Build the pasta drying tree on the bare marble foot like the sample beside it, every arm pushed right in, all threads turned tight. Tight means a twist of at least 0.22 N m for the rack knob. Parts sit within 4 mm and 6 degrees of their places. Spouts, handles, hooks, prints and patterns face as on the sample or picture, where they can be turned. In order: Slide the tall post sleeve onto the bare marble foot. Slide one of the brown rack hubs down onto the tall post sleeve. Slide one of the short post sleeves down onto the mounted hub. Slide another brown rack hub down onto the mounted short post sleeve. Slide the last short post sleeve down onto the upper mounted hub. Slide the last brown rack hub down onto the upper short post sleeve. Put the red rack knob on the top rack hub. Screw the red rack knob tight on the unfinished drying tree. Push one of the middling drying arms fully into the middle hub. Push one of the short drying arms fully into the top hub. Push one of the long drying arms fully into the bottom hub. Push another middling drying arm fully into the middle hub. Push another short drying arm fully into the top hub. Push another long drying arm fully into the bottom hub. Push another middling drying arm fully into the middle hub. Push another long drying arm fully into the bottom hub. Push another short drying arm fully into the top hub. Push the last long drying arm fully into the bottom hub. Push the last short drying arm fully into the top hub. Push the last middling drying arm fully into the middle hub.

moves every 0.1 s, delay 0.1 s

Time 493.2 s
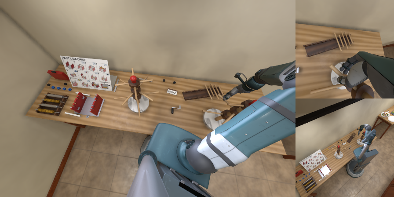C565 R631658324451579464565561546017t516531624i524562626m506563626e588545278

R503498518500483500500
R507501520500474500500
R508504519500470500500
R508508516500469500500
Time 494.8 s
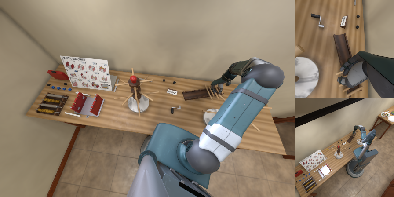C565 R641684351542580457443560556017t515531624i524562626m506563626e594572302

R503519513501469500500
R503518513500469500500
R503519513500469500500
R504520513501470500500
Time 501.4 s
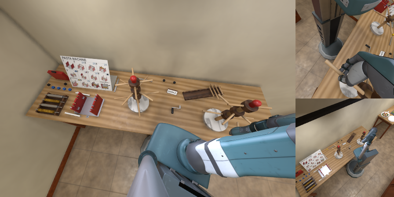C565 R633664260552583479421556525007t515535624i524556625m506557625e578532251

R505543505502490496500
R502529507501493497500
R501515506501496498500
R500505503500498499500t502515495m500493497
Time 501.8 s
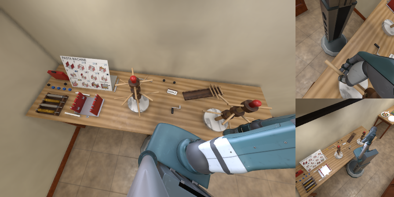C565 R636680263558580487421560516007t515535624i524556625m506557625e593540256

R500501501t501512496i498493498m500494498
Rm500494497
hold
Rm500494497
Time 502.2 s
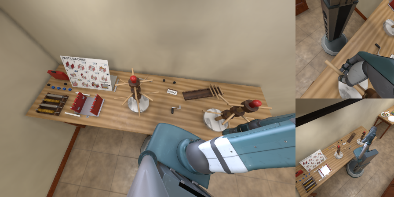C565 R636681263559580488422560516007t515535624i523557626m506557626e594541257

R500500501t501511497i499494498m500495498
R501500503
R501500505500500499500t501510497
R501501505
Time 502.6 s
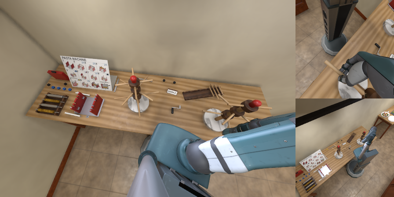C565 R636681264559580488422560516008t515535624i523557626m506557626e594541257

R501501505501499498500m500496498
R502500506i500495498
R501500505
hold
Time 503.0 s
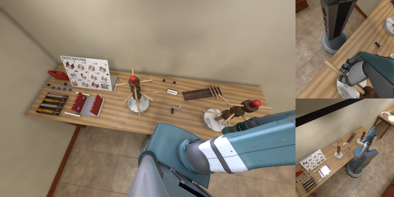C565 R637681267561579489423562516008t515535624i524557626m507558626e594541259

R500500501
hold
hold
R500501501501502498500
R500501502501503497500t502509497
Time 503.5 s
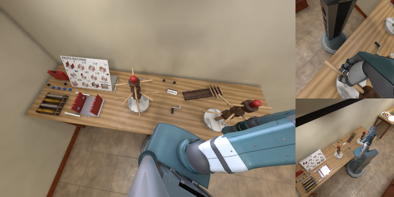C565 R637681267561578489423562516008t515535624i524557626m507558626e594541259

R500500502501502498500
R501500501
R500501501
R500501501
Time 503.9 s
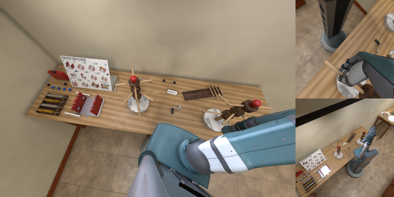C565 R637681268563577488425564519008t515535624i524557626m507558626e594541259

R500501502
R500501502
R501500503
R501499503
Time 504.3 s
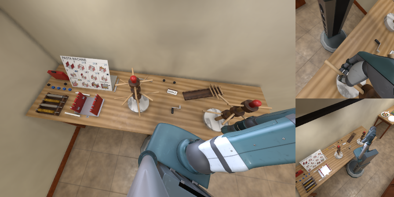C565 R637682269563577488425564519008t516535624i524557626m507558626e594542260

Rt501511497i498494498m499494498
Rt500513496i498493498m499494497
hold
R501499501
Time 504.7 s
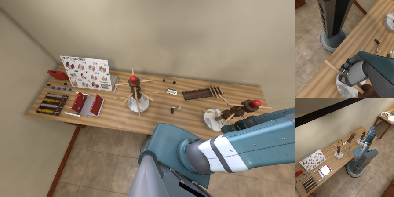C565 R637681269563577488425564519007t516535624i524557626m506558625e594542260

hold
R503499500500497500500
R504500500500496500500
R498501502500504500500
R492501504501510500500
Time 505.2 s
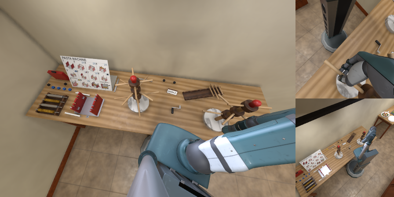C565 R638681269563577490425564517007t516535624i524557626m506558625e594542260

R499499502500500500500
R509498498499489500500
R503500500500498500500
R492501504501511500500
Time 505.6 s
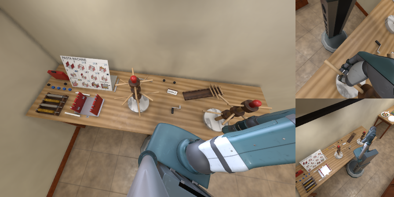C565 R639681269563577490424564516007t516535624i524557626m506558625e594542260

R497500503500503500500t499511497i499494498m500495498
R509498499499489500500t499512496m500494498
R508499499500493500500i498493497
R499501501500503500500t499513495
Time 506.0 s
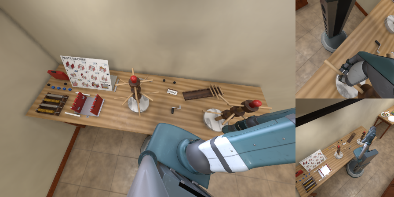C565 R639681269563577491424563515008t516535624i524557626m507558626e594542260

hold
R498500502500502499500
hold
R501500501500500500500
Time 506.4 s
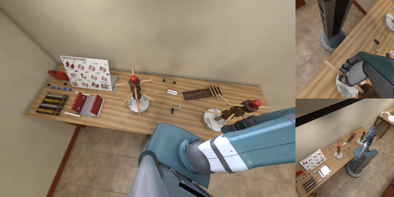C565 R638681269563577488425564519007t516535624i523557625m507558626e594542260

R501499501t500515495i499492497m499492496
R504499500499497501500t501523491i498488495m499489494
R505500500499496502500m499488494
R497501503499506502500t501524490
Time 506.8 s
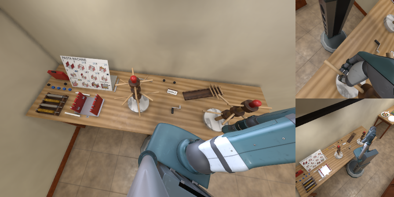C565 R638681269562578489424563517007t516536624i524556625m507557625e594542260

R491502505500515502500
R501500502499501501500
R513498498499486500500
R504500501500498500500
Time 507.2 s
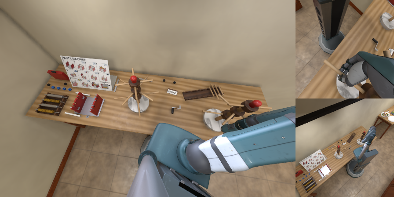C565 R638682269560579486423561519006t516536624i524556625m507557625e595542261

R490502506500514500500
R497500503500502500500
R511497498500486500500
R505500500500497500500
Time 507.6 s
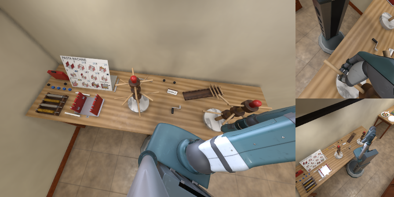C565 R638681270559579486423561519006t516536624i524556625m507557625e595542261

R491504505500513500500
R497500504500503500500
R510496499500487500500
R505499500500497500500
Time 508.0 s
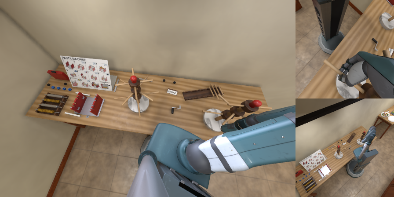C565 R638681270559579486423561519006t516536624i524557625m507557625e595543261

R492504505500513500500
R498501503500503499500
R510496499500487499500
R504499501500497500500
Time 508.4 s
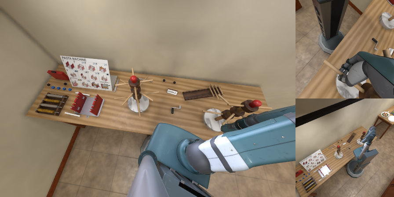C565 R638681270560579486423561520006t516536624i524556625m507557625e595543261

R492505505500512500500
R498501503500502500500
R510494499500488500500
R504499501500498500500
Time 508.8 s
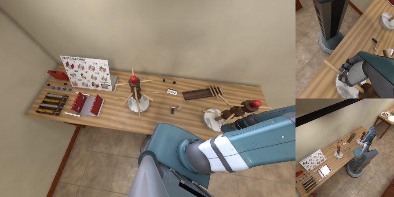C565 R638681270559579486423561519006t516536624i524557625m507557625e595543261

R492506505500512500500
R498501503500502500500
R510493498500488499500
R505498500500496500500
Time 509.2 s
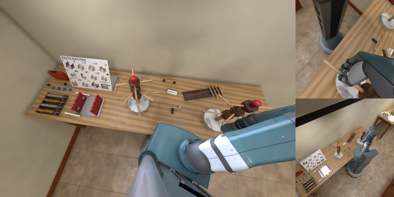C565 R638681270559579486423561520006t516536624i524557625m507557625e595543262

R493506504500511500500
R494504504500507500500t500520492i498490497m498489495
R502498501500497500500t500522491i498489496
R505497499500495500500
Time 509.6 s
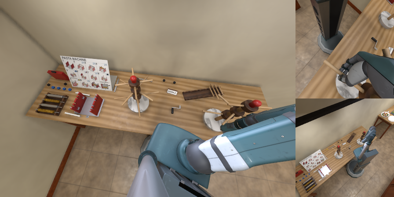C565 R637682271559579483424561523007t516536624i524557626m507557625e595543262

Rt500523490i497488495m499488494
hold
hold
R501500500t499520492i499490496m499489495
R501500499t499514495i499493497m499492496
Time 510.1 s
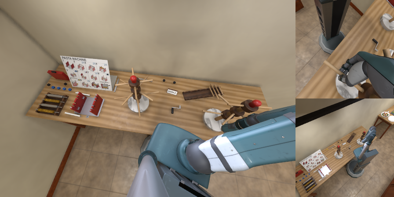C565 R638682271559579485423561520006t515536624i523557626m507558625e595543262

R500500499t500505499i500497499m500497499
Rt500499500i499501500m500501500
R500500499t500497500i500503500m500503500
Ri500504500m500503500
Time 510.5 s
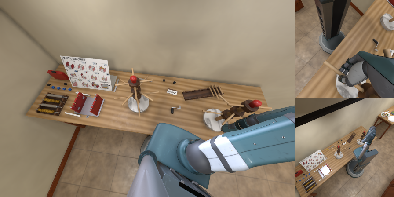C565 R638682270559579485423561520010t515534624i524558626m507559626e595543261

Ri500503500
R500500499
R499500495500496500500i500502500m500501500
R498499491500493501500i500501500
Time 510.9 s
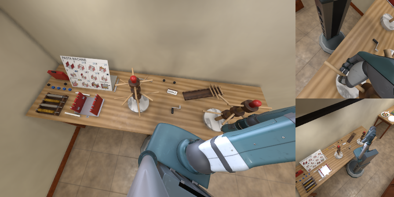C565 R638682269560579487423561518014t515533624i524561626m507561626e595543261

R499499493500495501500
R500500497
Rm499500500
hold
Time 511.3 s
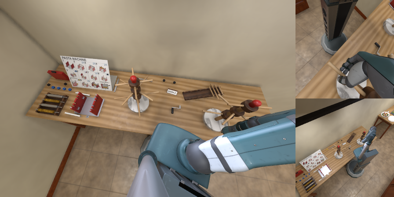C565 R637682267559580489422560514015t515532624i524562626m507562626e595542260

Rt500503501i500495500m500494500
hold
Rt500504501i500494500m500494500
Rt500500499i500494499m500499499
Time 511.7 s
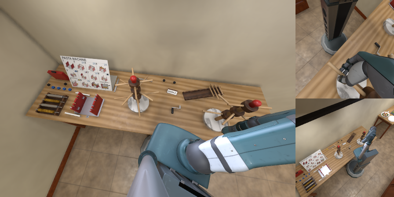C565 R637682267559580489422560515010t515534625i524558626m507558626e595542260

Rt501505498i500498499m499497498
Rt501510496i499496498m499495497
Rt502516495i499495498m499493497
hold
Ri499494498
Rt501514496m500493497
hold
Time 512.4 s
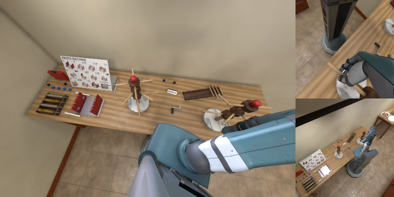C565 R637682268559580489422560515007t515535624i524557625m506557625e595542260

hold
R504498500500496500500t502520492i498491496m499490495
R505497501500495500500t502525490i497489495m499488494
R497503504500505500500i497488495
R490508507500513500500m499487494
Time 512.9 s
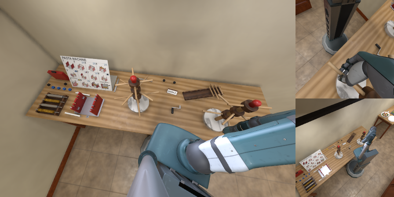C564 R638681268560580491421560512006t515536624i524557625m507557625e595542260

R500501504500501500500t502524490
R511492500500488500500
R504498502500498500500
R492507506500511500500
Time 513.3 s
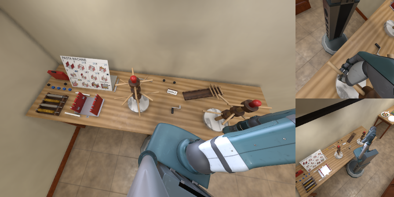C564 R639681268560580491421560512006t516536624i524557625m507557626e595542260

R498502504500502500500
R510493499500490499500
R504498501500498499500
R492507505500510500500
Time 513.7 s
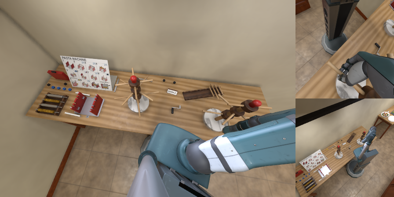C564 R639681269560580491421561513006t516536624i524557625m507557626e595542260

R498502503500502500500
R509493499500490500500
R503498501500498500500t499524490
R492507505500510500500
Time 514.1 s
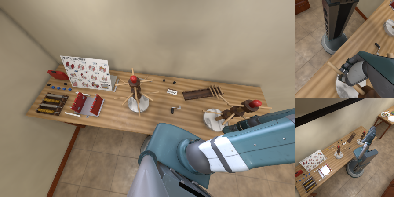C564 R639681269560580491421560513006t516536624i524557625m507557626e595542260

R498502503500502500500
R509493500500490500500
R504498501500498500500
R493506505500509500500
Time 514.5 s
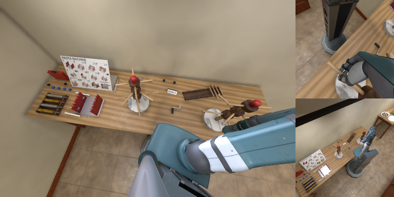C564 R639681269559580491421560513006t516536624i524557625m507557626e595542260

R498502503500502500500
R508494500500491499500
R503498501500498499500
R493506505500509500500
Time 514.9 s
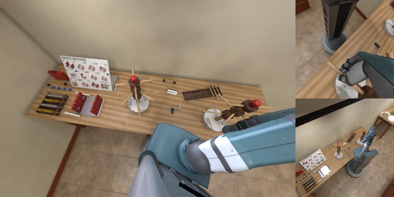C564 R638682270560580490422560514006t516536624i524557625m507557626e595543261

R499502503500502500500
R508494500500491500500
R503498501500498500500
R494506504500509500500
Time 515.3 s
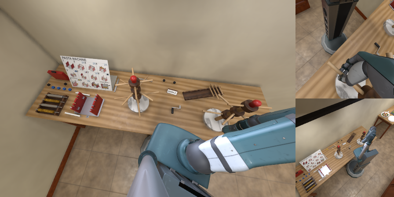C564 R639681270560580491421560513006t516536624i524557625m507557626e595542261

R499502503500502500500
R507494500500491500500
R502498501500498500500t498523490
R494506504500508500500
